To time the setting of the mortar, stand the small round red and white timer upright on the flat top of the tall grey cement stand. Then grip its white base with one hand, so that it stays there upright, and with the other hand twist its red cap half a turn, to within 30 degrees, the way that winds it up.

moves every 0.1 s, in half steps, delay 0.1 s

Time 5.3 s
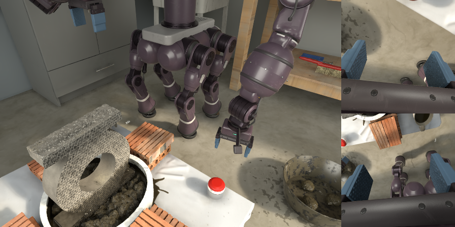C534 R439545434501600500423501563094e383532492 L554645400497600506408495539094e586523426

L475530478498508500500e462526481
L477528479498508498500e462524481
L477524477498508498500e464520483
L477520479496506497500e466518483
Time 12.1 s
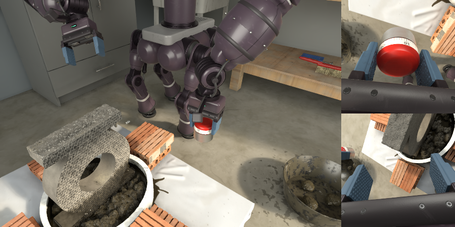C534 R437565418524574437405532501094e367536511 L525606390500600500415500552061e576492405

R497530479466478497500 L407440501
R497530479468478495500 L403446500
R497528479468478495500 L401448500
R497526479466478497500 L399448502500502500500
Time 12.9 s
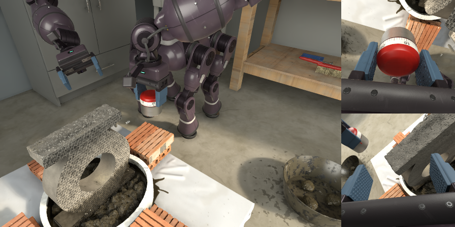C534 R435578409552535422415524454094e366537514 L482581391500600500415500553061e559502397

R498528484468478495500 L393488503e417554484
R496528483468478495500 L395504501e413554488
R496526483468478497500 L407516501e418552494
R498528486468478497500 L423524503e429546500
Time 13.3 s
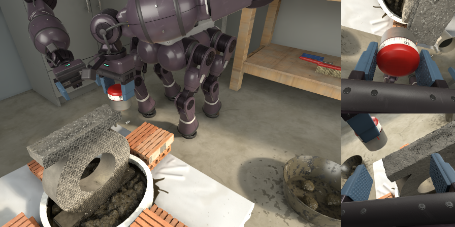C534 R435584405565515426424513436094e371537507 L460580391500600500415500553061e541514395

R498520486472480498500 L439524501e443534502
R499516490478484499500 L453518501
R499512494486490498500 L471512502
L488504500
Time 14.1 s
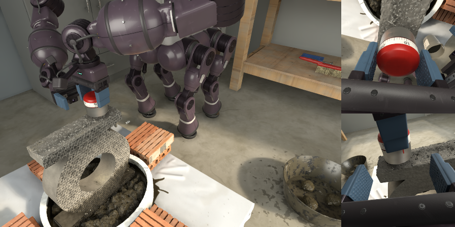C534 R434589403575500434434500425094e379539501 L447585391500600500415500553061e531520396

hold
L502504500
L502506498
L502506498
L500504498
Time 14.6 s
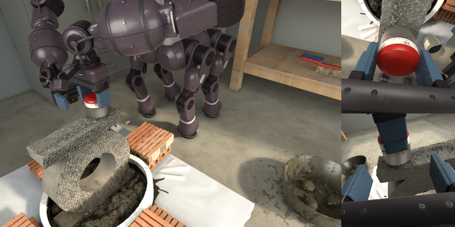C534 R434589403575500434434500425094e379539501 L447586391500600500415500553061e531520396

L500504500
L500504502
L500504502
L500502500
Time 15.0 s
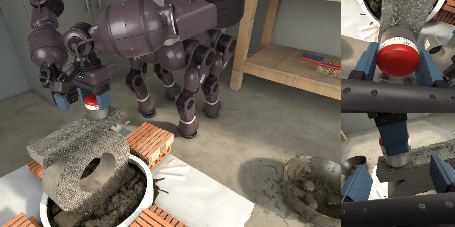C534 R434589403575500434434500425094e379539501 L447587391500600500415500553061e531521396

L500502498
L500498500
hold
hold
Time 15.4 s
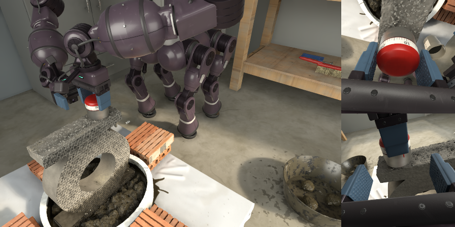C534 R434589403575500434434500425094e379539501 L447587391500600500415500553061e531521396

hold
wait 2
R514502490500500500491 L500500500500500500510
R527504480 L500500500500500500509
R538504473
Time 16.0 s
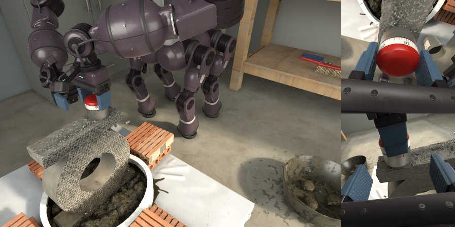C534 R436589401575500434434500425094e382539499 L447587391500600500415500553061e531521396

R538504471 L500500500
R541504469
R538506471
R532506474 L500498500
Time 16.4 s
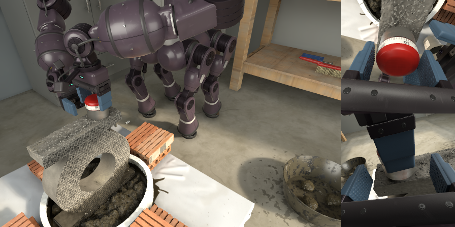C534 R443590396575500434434500425094e389540495 L447587391500600500415500553070e531521396

R525506479 L500496500
R518508484 L500494500502500500500
R513510492 L500494500
R507506495
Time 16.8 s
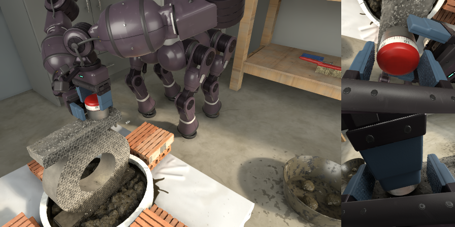C534 R449592391575500434434500425085e398541490 L447587391500600500415500553070e531521396

hold
R500500500
hold
R500500500500500500492
R500500500
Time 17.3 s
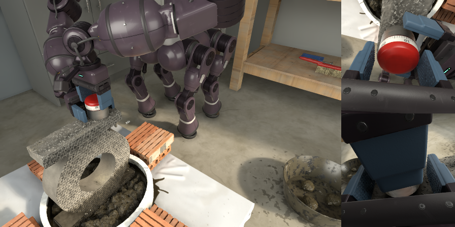C534 R450592391575500434434500425085e400541489 L447586391500600501415500553070e531520396

hold
hold
R500500500500500500492
R500500500500500500492
R500500500500500500492
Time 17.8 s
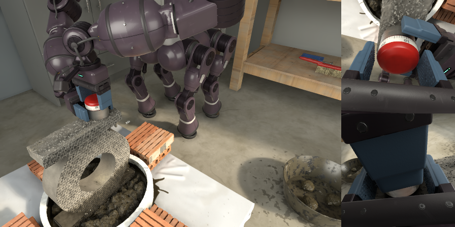C534 R450592391575500434434500425073e400541489 L447586391500600501415500553070e531520396

R500500500500500500492
R500500500500500500492
R500500500500500500492
hold
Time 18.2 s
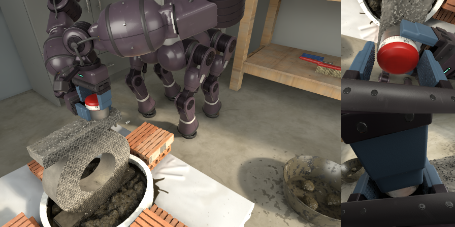C534 R450592391575500434434500425061e400541489 L447586391500600501415500553070e531520396

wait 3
L500500500500500500460
L500500500500500500460
L500500500500500500460
hold
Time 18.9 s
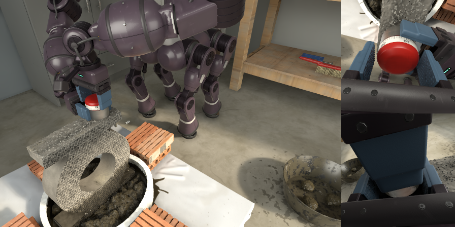C534 R450592391575500434434500425061e400541489 L447586391500600501415500553061e531520396

L500500500500500500490
L500500500500500500490
L500500500500506500490
L500502500500516500500
L500502500500528500500
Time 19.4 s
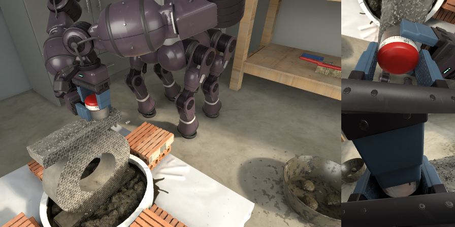C534 R450592391575500434434500425061e400541490 L447586391500600501416500554061e531520396

L500502500500540500500
L502502502500544500500
L502502500500536500500
L500502500500528502500
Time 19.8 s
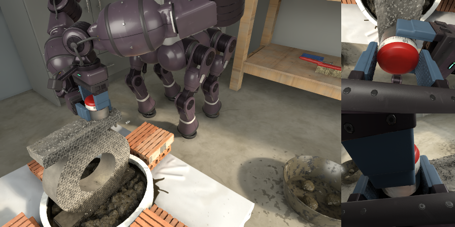C534 R450592391574500432432500426062e400541490 L447586391501600500432500573061e531519395

L500502500500524500500
L500502502500524500500
L500502500502524500500
L502502500502524500500
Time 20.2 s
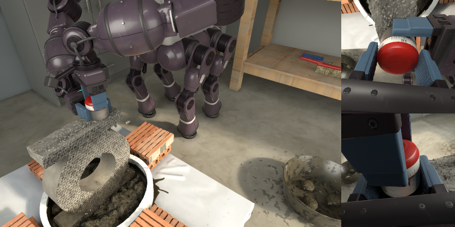C534 R450592391574500432432500426061e399541490 L447586391500600500440500580060e531519395

L500502500500524500500
L500502502500522500500
L500502500500522500500
L500502500502524500500
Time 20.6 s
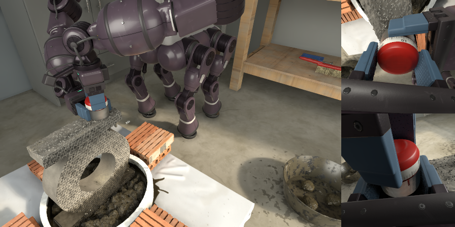C534 R450592391574500433433500426061e400541490 L447586391500600500452500588060e531518395

L500502500502524500500
L500502502500532500500
R500500500500500500500 L500500500500498500500
hold
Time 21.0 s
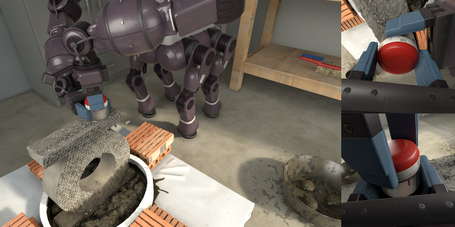C534 R450592390573500432432500427062e399542490 L447586391500600500465500594061e530518395

hold
hold
hold
R498500500500504500504
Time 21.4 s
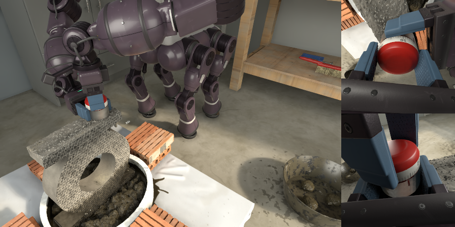C534 R450592391574500433433500426061e400541490 L447586391500600500461500592060e531518395

hold
L500500498500498500500
hold
R500500500
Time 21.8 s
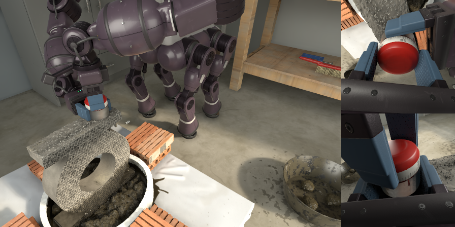C534 R450592390573500432432500427061e399541490 L447586391500600501460499592060e531518395

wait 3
L500502500500508500500
L500502500500518500500
L500504500500532500500
L500502502500544500500
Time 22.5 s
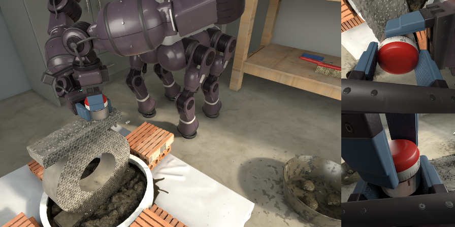C534 R450592390572500430430500428061e399542491 L447586391500600500464500593060e530518395

R500500502500494500500 L500502500500550500500
L500502500500552500500
L500502500502542500500
L502502500500530500500
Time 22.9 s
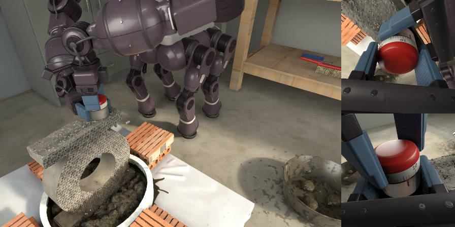C534 R450592390572500430430500428062e399542491 L447586391500600500494500600060e530517394

L502502500500524500500
L500502500500524500500
L500502500502522500500
L500502500502522500500e497490495
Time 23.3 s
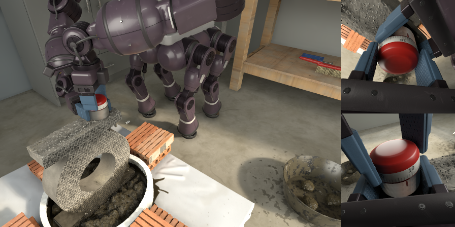C534 R450592390572500431431500428062e399542491 L447586391500600500511500599060e530516394

L500502500500530500500
L500502500500546500500
L500502500502554500500
L500502500502554500500
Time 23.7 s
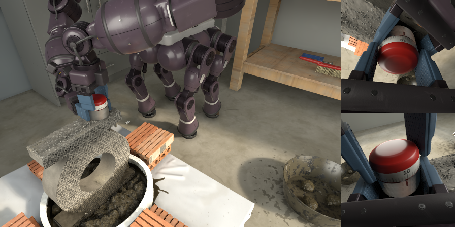C534 R450592390572500430430500428062e399542491 L447586391500600500536500593060e529514393

L500502500500542500500
L500502500500524500500
L500502500500522500500
L500502500502522500500
